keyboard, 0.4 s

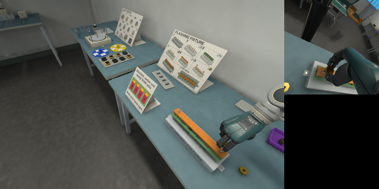R 308 457 191, -1 100 0, -94 -1 -33, 21, tips 16 27 124, 24 62 125, 5 64 126, -10 43 56, -22 41 51. Base. Camera 601, 0 71 70, 100 0 0

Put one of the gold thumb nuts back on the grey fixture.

> a2 f19 s4 x15 thumb 0 -2 0
